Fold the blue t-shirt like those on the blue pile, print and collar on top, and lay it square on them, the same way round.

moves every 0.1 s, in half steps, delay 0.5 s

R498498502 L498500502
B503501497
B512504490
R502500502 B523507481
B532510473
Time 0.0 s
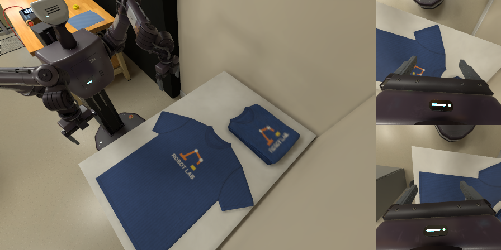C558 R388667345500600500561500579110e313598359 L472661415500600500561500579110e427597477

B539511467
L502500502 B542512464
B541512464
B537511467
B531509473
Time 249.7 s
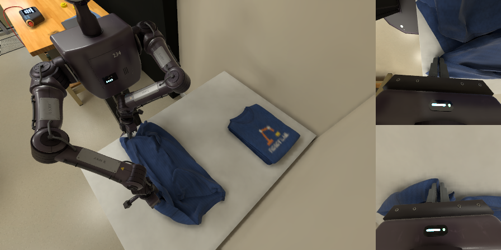C558 R453735287509599490432513572008e386627311 L408735376487596475567490427004e484634391

R506466502500506500500e508480503 L498486506504502502500
R508464501500510498500 L498486504504502502500
R512464503502512498500 L496484506506500504500
R514464503504514498500 L496484506506500504500
R516466503502514498500 L496486506506500504500e510486503
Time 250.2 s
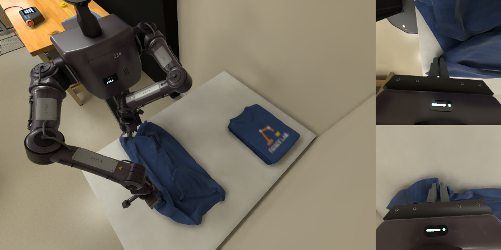C558 R454728286509599490435514575008e384623310 L408733376485596477566493426004e485633392

R518468503502514498500 L496486504504500504500
R520468504502514496500 L496486504504500504500
R522470504502514496500 L498486506506500504500
R522472504502514498500 L498488506506500504500
R520476506502512498500 L498488504504500504500
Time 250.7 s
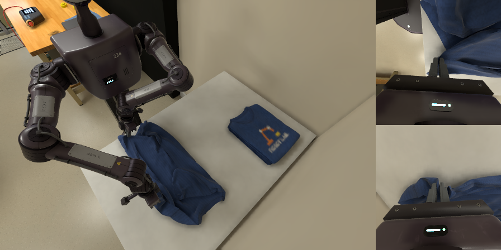C558 R457719286510599490443513581008e385618310 L407729376482597482566498425004e487631392

R520480506502510498500 L498490502502500504500
R516484503502508498500 L498492504502500502500
R512486503500506498500 L498494504502500502500
R506492504500504500500
L500498502
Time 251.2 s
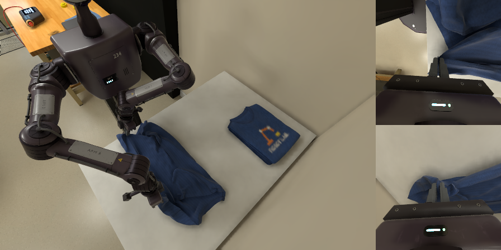C558 R463711286511599491455513588008e388616311 L406726377478597486566504425004e489629393

R500498502
hold
hold
hold
hold
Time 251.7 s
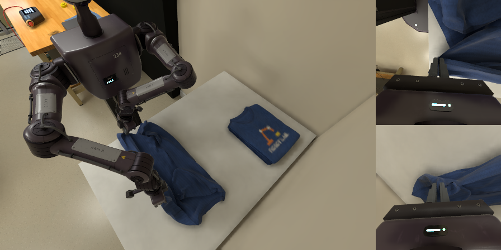C558 R467707286512599492461512591008e390616312 L406724377476596488566507425004e490628394

R494500500498498500500
R486502495498494500500 L498500502
R483502491500492502500 L496502502
R481504490500490502500 L496504500
R477506488498488504500 L496504500
R473508486498488504500 L496504500
R473508486500486504500 L496504500
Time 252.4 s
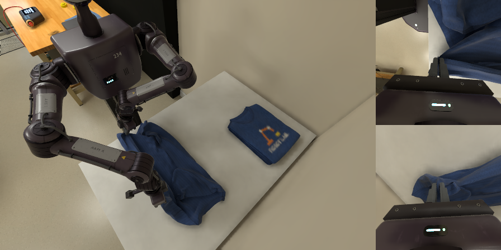C558 R466708286511599492460512591008e390616312 L406724377476596488566507425004e490628394

R473510486500484504500 L496504500
R471514484498484504500 L496504500
R471514484498482504500 L496504500
R469516484498482504500 L496506500
R469516484498482504500e494500498 L496506498
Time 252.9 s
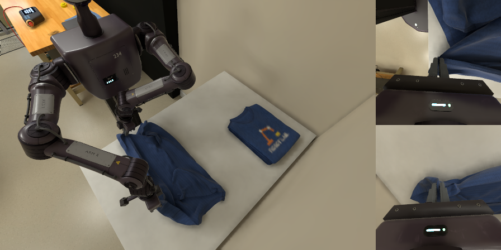C558 R460710281510599492450512586008e387616311 L405725376476596488566507425004e489629393

R471518486500484504500e496500498 L494504498
R473518488500484502500 L494504500
R473520488500486502500 L496504500
R473522488500488502500 L496504498
R475522490498488502500 L496506498
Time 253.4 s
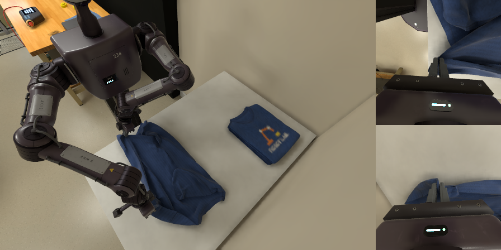C558 R452714276507599492436511576008e383616310 L404727375476596488566507425004e488630393

R477522492498488502500 L496506500
R479522492500488502500 L496504500
R481520492500490500500e494524498 L496502500
R482518495500490500500 L496502500
R482518497500492502500 L496502500
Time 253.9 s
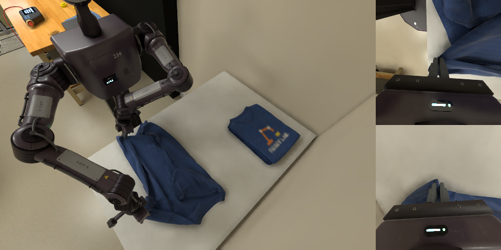C558 R445720272506600493426509566008e381617309 L402728374476596488566507425004e486632392

R488514497500494502500 L498502502
R492510499500494500500 L500502502
R496504502
R498500502
R498498502
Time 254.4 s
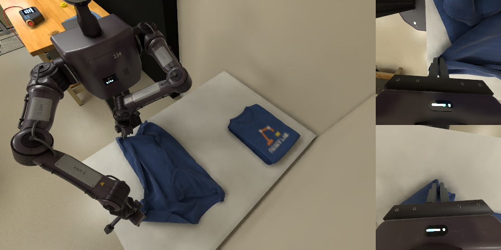C558 R439727269506600493419509558008e378621308 L401730373476596488566507425004e485633392

hold
hold
hold
hold
R498498498
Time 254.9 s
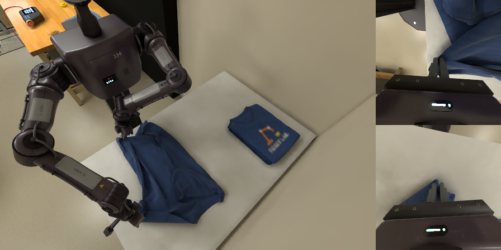C558 R438729268506600494417509556008e377622308 L401730373476596488566507425004e485633391

R494498494498498502500 L498500502
R493500491498496502500 L496500500
R493500487498494500500
R491500485500494500500 L498500500
R489498483500494500500 L498500500
R489498481498494500500e504516502 L498500500
R489500481498494500500e504522502 L496500498
R487502481498494500500e508514503 L496500498
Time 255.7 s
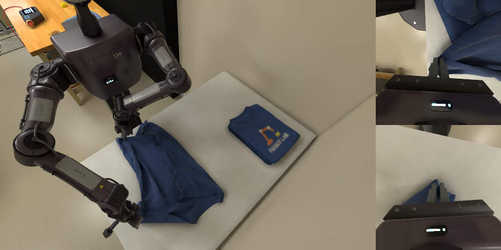C558 R437729266505600493416508554008e378623308 L401730373476596488566507425004e485633391

R489500481498494500500 L498500500
R491498483498496500500 L498500500
R493498487498496500500
R493500489 L496500502
R492500493498498500500
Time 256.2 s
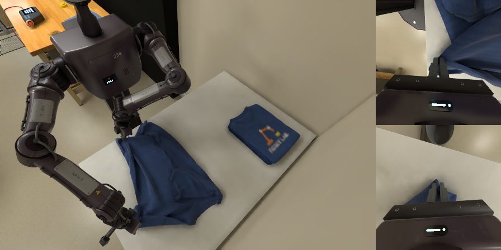C558 R435729261506600493414509550008e378625308 L400730372476596488566507425004e484633391

R496498498
L500498502
hold
hold
L500500502
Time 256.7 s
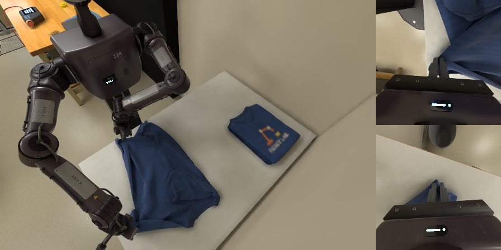C558 R432730256507599492412510546008e379626308 L400731371476596488566507425004e483634391

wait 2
R500490504 L500498502
R502480504500502500500 L500496502
R506474506500506500500 L498494502
R507472509500506500500 L498494504
R507468509498506498500 L498494504
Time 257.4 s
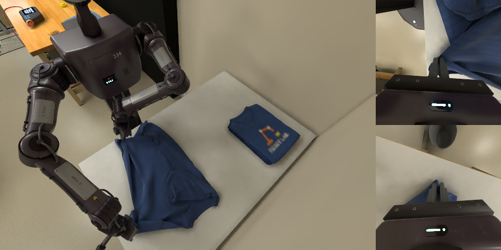C558 R432730255507599492411510545008e378626308 L399731371476596488566507425004e483634390

R507466509498508498500 L500494502
R511464511500508498500 L498494502
R513464513500508498500 L498494502
R515462513500510498500 L500494504
R517462513498510498500 L500494504
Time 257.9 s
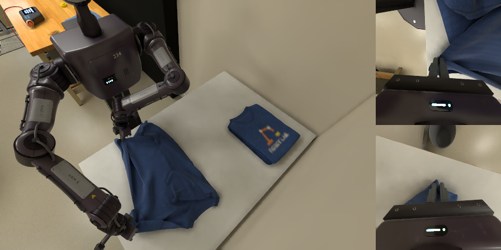C558 R433725256507599491413510548008e378624308 L399730371476596488566507425004e483633390

R517464517498510500500 L498492502
R521464518500510498500 L498492502
R523468520500512496500 L498494504
R524470522500514496500 L500494504
R528470524500516496500 L500494504
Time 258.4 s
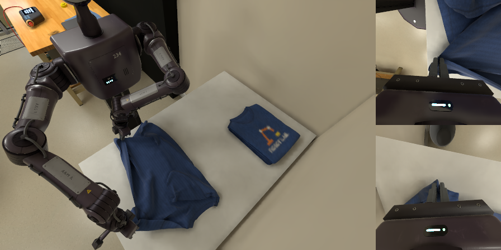C558 R437715258508599490418512556008e375619308 L399728371476596488566507425004e483633390

R534470527500516494500 L500494502
R536472531500518494500
R539472535503518492500 L500496504e498490498
R541474535503520492500e520492506 L502496506e502490500
R543478537501520492500 L505496508
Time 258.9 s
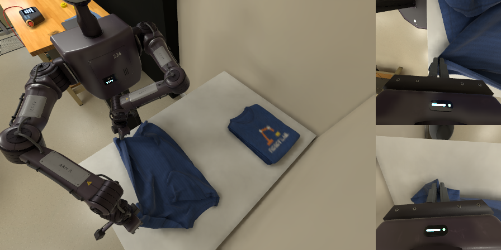C558 R443707263510599489426515565008e375615308 L399727371476596488566507425004e483632390

R545482538501520492500 L507496511
R543488537503520492500 L507496511
R541494535503520492500 L507496511502500500500
R541502535505520492500 L507496513
R543508537505518492500 L509496513
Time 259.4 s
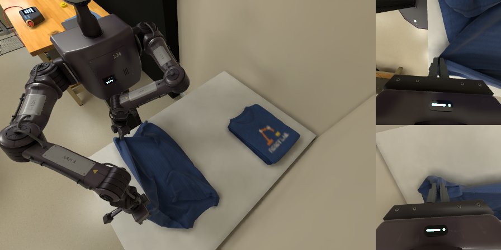C558 R454700271514598489439518577007e377613308 L399726371476596488566507425004e483631390

R545512538505518492500 L509498513
R545516538505520492500 L507500513
R541518537505520492500 L507500513
R537520535505518492500 L507500511
R534522531503518492500 L505502508
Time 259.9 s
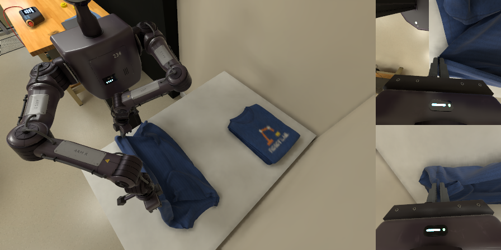C558 R466699281519597488456519588007e382615309 L401725374476596488566507425004e485630391

R530524528503518492500e521516510 L505506508
R528522526505516492500 L505506510
R522524522505514492500 L505506510
R521528520502514494500 L505508508
R519530518502512494500 L505510508
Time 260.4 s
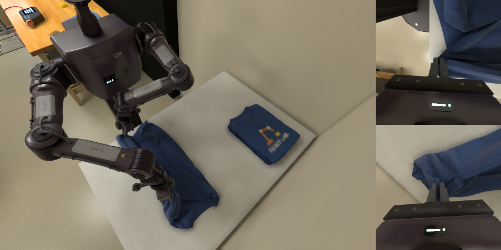C558 R477704290524596489474517595007e389620312 L403725376476596488566507425004e487630393

R517532517504512494500 L505510508
R513532513502512494500 L505510508
R513530515502510494500 L503510508
R509530513502510496500 L503510508
R509530511502510496500 L504508506
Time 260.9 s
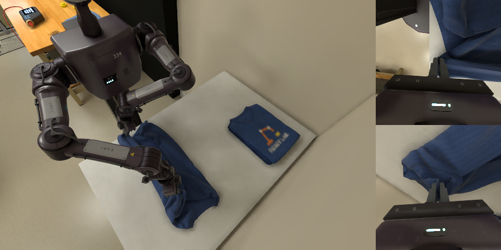C558 R484712296528595489489515598007e393625314 L405728378476596488566507425004e489631394

R507528509502508496500 L504508506
R506524506502506496500 L504508506
R504522506500506496500 L502506506
R504518506500506496500 L502504504
R502510506
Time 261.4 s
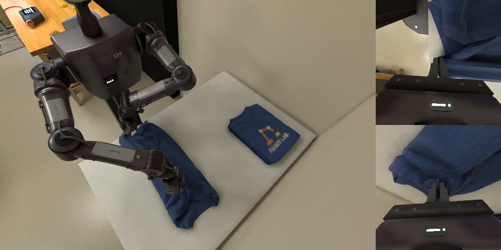C558 R488721299531594488500512599007e395632315 L406731379476596488566507425004e490633395

hold
L498500502
hold
hold
hold
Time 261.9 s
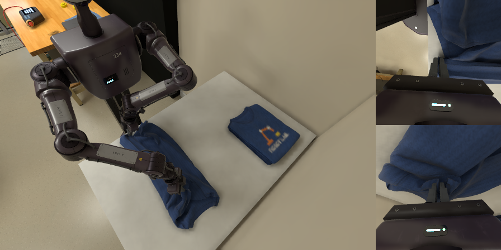C558 R489728300533594488506510599007e396637317 L407732380476596488566507425004e491634396

hold
R498498500
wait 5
R494502500 L500502504
R490508497 L500506504
R486510495 L500508502
R488508497500500500509 L498508504500500500512
R492504499 L493504510e498500498
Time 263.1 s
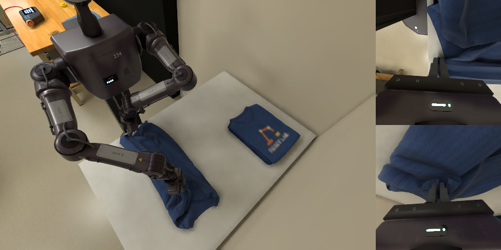C558 R489728300533594488506510599007e396637317 L407732380476596488566507425004e491634396

R496502502500500500517 L489500513500500500522e494500496
L491500513e496502498
R498498502500502500523 L491500511500500500510e498502498
L493500511
R500498502500500500505 L495500508
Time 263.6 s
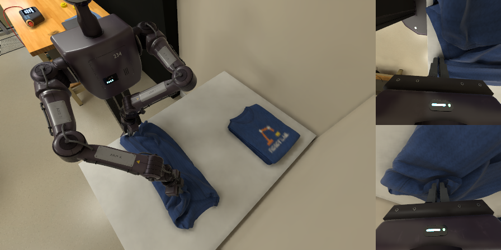C558 R487730298533594488506510599007e394638316 L407734380476596488566507425004e491635396

L496500506
hold
L498500504
R498496504
R496488504 L500492504
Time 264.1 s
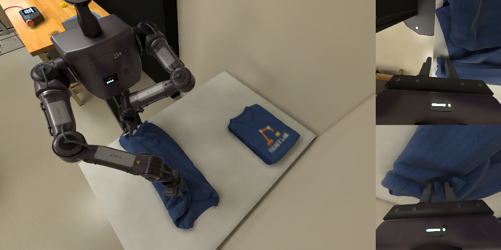C558 R487730298533594488506510599035e394638316 L405734383476596488566507425035e489635394

R496478504498498502500 L500482502500500500503
R494470504e502480496 L502474500
R492466505500496502500 L504468502500500500504
R488462505500496502500 L506464502
R486458505500496502500 L508464503500500500506
R483458507498496504500 L510462505
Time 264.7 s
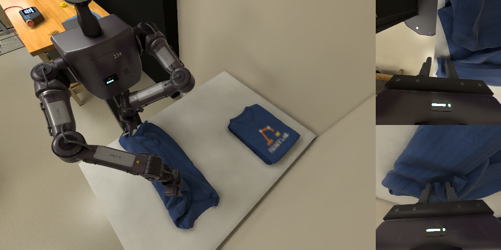C558 R486730298533594488506510599035e394638316 L404734384476596488566507425035e489635394

R481454507498494504500 L512460505
R475452508498488506500 L516460505500500498500e513462507
R471450510497482508503 L521458508502500496500e517460509
R465450511497480510500 L527458508502502496500
R461450511497480510500 L533458511502500496504
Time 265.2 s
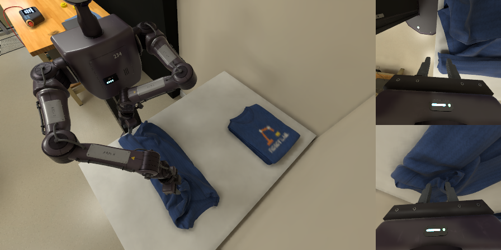C558 R484720299532594489502511599035e391632313 L406725384476596488566507425041e491630395

R459452513497480508500 L537458511502500496500
R455452515497480508504 L541460513502500496505
R453456516497480510500 L543464513500500496500
R454462519497478510500e476470496 L545468512500500496500
R454468519497478508500e478464498 L545472514502500496500
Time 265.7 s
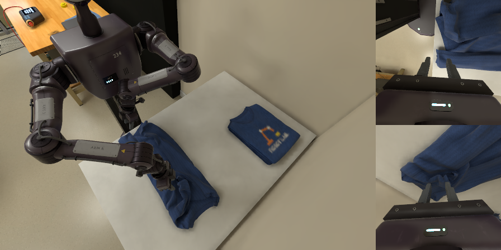C558 R477707301528596490489514598035e385624310 L411714385478597489566506425041e495621398

R454472520499480508500e478460500 L543474513502502494500
R454476522499480508500e478460502 L543476511503502492500
R452478524499480508500e482460505 L543480511503500492500
R452480524499482508500e480464504 L541482511502500494500
R454484526501482508500e480470504 L541484511500500494500
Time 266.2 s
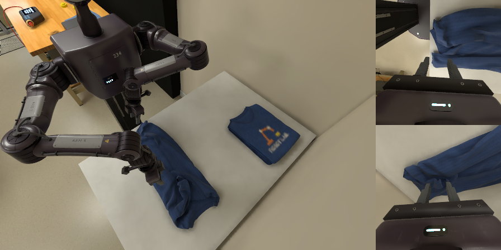C558 R464695304522597492469515594039e376616308 L423703388481598490566505425046e504612407

R458486525501482508500e480476504 L541486511500500494500
R460488525500484506500e483474507 L539488509502500494500
R462492523500486506500e483474507 L533490509502500494500
R466494521500488506500e486486503 L531492508500500494500
R471494518500490504500e488494501 L527496508500500496500
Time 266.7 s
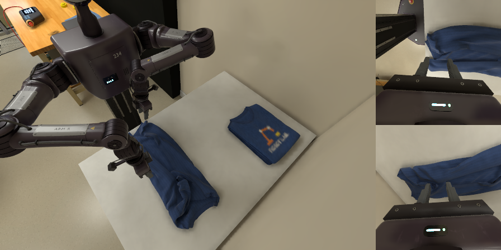C558 R451689310516599494450513586039e368605308 L435697390487599493566503425046e510606418

R477496514500492502500e490496501 L520496506
R487498509500496502500 L510498503500500498500
hold
L500500502
hold
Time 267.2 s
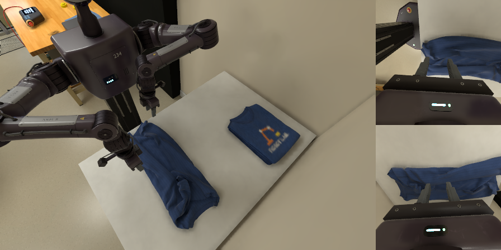C558 R441686316511599496438510578039e362598310 L446694393492599494566500425046e514603427

hold
L500498502 B499500500
L502498500
L504498498 B497499500
L504500496 B496499500
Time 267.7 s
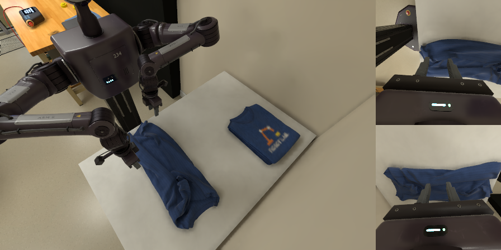C558 R438686317510599496435509575039e360597310 L448694393493600494566500425046e514602430

L504500496 B495499500
L506498496 B494499500
L510498495 B493498501
L513498493 B493498501
L515500491 B492498500
